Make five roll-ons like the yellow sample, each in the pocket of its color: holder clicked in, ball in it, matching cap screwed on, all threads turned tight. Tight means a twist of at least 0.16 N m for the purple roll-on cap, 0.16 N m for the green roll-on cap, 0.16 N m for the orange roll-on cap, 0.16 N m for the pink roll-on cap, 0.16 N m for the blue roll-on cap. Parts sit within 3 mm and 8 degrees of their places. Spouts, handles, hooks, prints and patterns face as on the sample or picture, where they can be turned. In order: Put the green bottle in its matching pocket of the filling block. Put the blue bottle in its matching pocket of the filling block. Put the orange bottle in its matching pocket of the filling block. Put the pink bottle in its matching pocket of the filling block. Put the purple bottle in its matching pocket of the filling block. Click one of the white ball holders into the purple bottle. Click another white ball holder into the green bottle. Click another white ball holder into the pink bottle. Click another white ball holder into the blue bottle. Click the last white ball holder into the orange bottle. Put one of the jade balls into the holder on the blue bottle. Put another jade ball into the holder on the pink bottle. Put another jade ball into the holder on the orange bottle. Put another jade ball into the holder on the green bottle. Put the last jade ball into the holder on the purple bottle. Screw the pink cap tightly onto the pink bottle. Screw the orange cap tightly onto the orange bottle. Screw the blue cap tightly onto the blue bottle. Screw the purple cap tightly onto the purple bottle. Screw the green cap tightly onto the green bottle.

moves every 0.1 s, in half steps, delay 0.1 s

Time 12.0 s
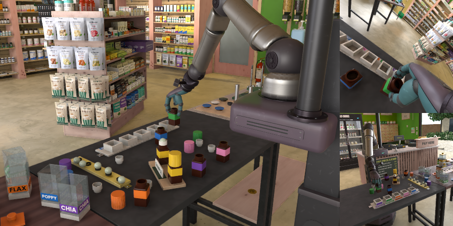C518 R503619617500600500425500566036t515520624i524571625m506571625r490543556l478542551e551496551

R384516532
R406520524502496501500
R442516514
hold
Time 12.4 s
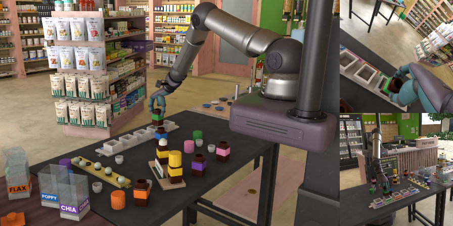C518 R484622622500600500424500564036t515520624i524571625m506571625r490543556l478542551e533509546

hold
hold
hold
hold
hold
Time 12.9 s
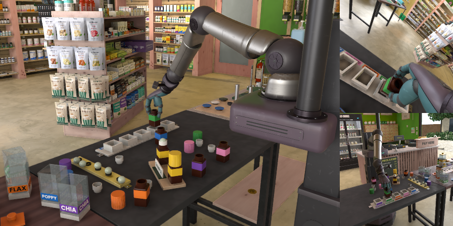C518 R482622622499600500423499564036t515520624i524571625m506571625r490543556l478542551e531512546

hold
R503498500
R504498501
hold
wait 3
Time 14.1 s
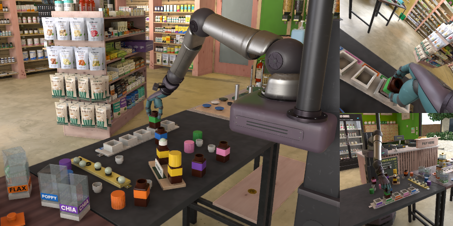C518 R482624623499600500423500564036t515520624i524571625m506571625r490543556l478542551e531514547

R503530497e505526512
R501518498502500501500e510514510
hold
hold
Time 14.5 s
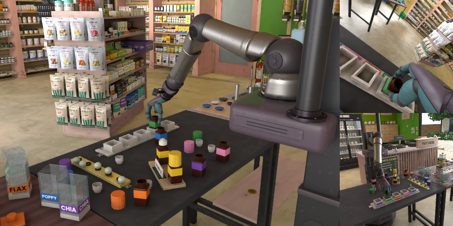C518 R482631623500600500424500565036t515520624i524571625m506571625r490543556l478542551e531518548

hold
hold
R501498498t502516497i499492498m500492498
R503492497t500506499i500497499m500497499
R504462495500502500500t500499500i500501500m500501500
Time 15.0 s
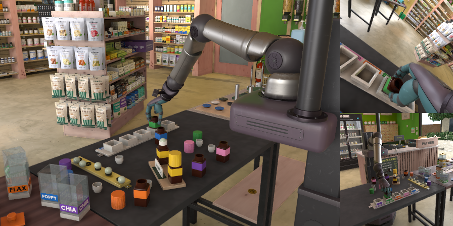C518 R482631623500600500424500565036t515520624i524571625m507571625r490543556l478542551e531519549

R503428490500504500500t500497500i500503500m500503500
R508404471500510500500t500495500i500505500m500505500
R515400447500512500500t500490500i500511500m500511500r500498504l500498504
R522432422500516500500t500493500i500509500m500509500r500499504l500499503e519394461
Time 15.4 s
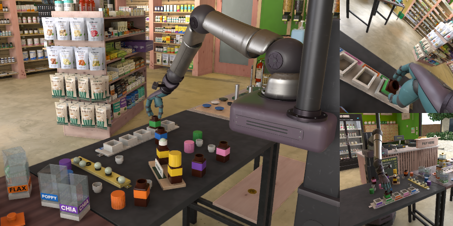C518 R483621620500600500426500567045t515516624i524576625m507576625r490543556l478542551e531511546

R526468402500516500500t500496500i500505500m500505500r500498507l501498506e548408485
R526498402498512499500r500500504e543436494
R522510417498508499500r500500504l500500503e510462482
R519516436498506499500r500500502l500500502e466484459
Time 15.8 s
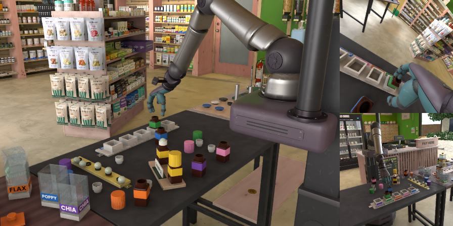C518 R486615607499600500432499573057t515510624i524583625m507583625r490541563l479539557e537495542

R516518446500506497500r500500502l500500502e442496448
R515516450l501499502
R514516455500506500500r500499501
R516522451500508500500r500499501
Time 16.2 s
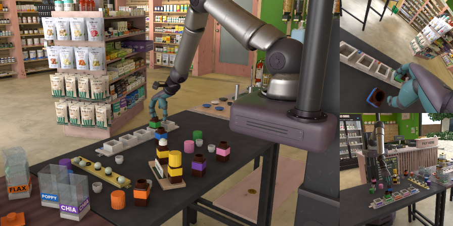C518 R489618598500600500434500575057t515510624i524583625m507583625r490541565l479539559e530493534

R515530447500512500500r500499501
R513528456500512500500
hold
hold
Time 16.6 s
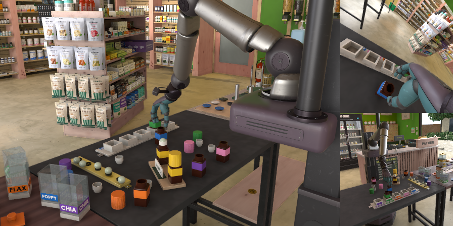C518 R491622590500600500438500579057t515510624i524583625m507583625r490540566l479539559e520496525

hold
hold
hold
R503532500t500505500i500495500m500495500
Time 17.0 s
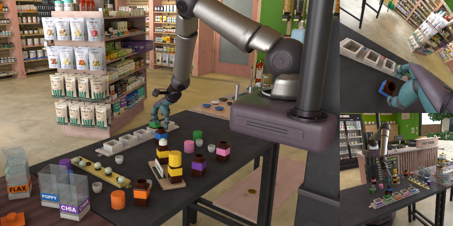C518 R491623590500600500439500579057t515510624i524583625m507583625r490540566l479539559e518497523

R503560500
R503564500t500505500i500495500m500495500
R500544500t500504500i500495500m500495500
R501524498t500504500i500495500m500495500
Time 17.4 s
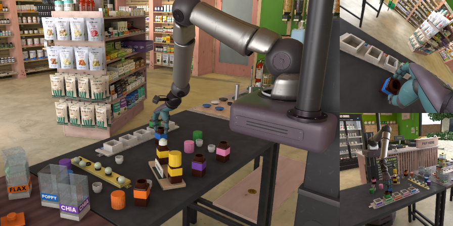C518 R491631590500600500439501579047t515515624i524577625m507578625r490540566l479539559e515503524

R501512498t500504500i500495500m500495500
Rt500504500i500495500m500495500
Rt500504500i500495500m500495500
Rt500503500i500499500m500498500
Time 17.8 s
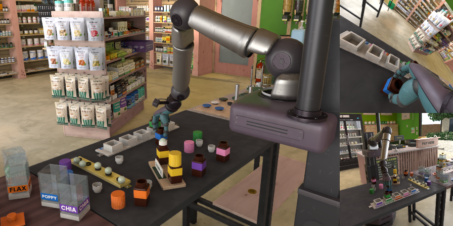C518 R491633590500600500439500579039t515518625i524571626m507572626r490540566l479539559e514506524

Rt501512498i499496499m499496498r500500498l500500498
Rt502520496i499493498m499492497r500500497
Rt502523495i499490498m499490497l501500497
R500496500i499488498m500489497r500500497
R487476494500498500500t501522495r500500497l501501497
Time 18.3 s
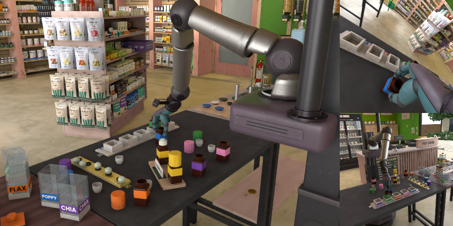C518 R491633590500600500439500579036t515520624i524571625m506571625r490540564l479539558e514506524

R466452488500494500500e510462488
R435436478502490501500r500500497l500500498e514450483
R409434467500488500500l500500498e517450485
R390442461500486500500r500501497l500500498e519458492
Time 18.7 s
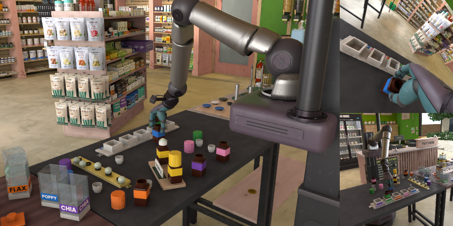C518 R486628588500600500437500578036t515520624i524571626m507571625r490540560l479540554e515501522

R379450458500486500500e520470504
R374464459502486501500
R371476456502486501500r499501499l500501499
R369488455499486502500
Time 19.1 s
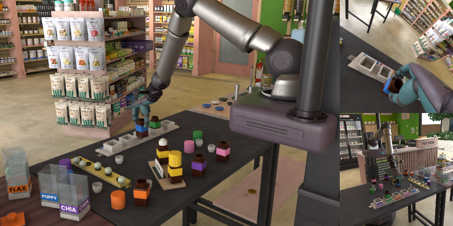C518 R468620582501600500431500573036t515520624i524571626m507571625r491541558l479540552e517496522

R372500457499488502500
R393512464499488502500t502522494r500501499l500501499
R418522471502488501500
R451518484
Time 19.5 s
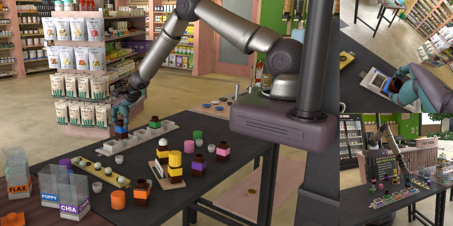C518 R447620575500600500426500567036t515520624i524571626m507571625r490542557l478541552e518501527

R476510491
R493502496
R501500498499498502500
hold
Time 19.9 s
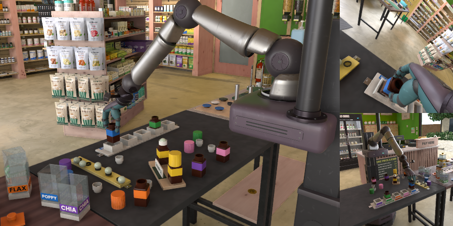C518 R440622572500600500424500565036t515520624i524571626m507571626r490542556l478541551e517506528

hold
R503498500500500500500
hold
hold
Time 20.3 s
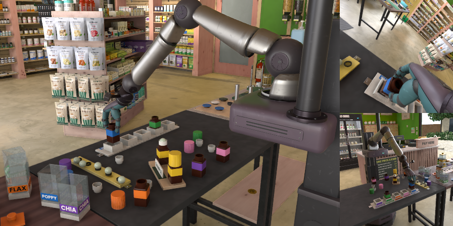C518 R440622573500600500423500564036t515520624i524571626m507571626r490542556l478541551e517506529

R501508498500502500500
R498520499
R498534499
R500542500
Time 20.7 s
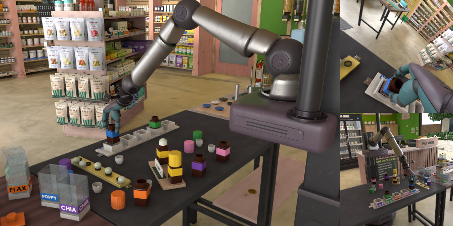C518 R440624572500600500424500565036t515520624i524571626m507571626r490542556l478541551e516507528

R504540498
R501530498
hold
R503508500
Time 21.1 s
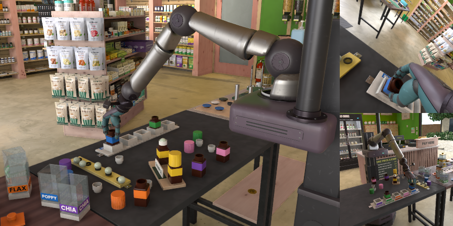C518 R440630572500600500424500565036t515520624i524571626m507571626r490542556l478541551e514512527

hold
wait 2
R504500498t501511498i499494498m500494498
R504492498t500501500i500499500m500499500
R504462495500498500500t500498500i500502500m500502500
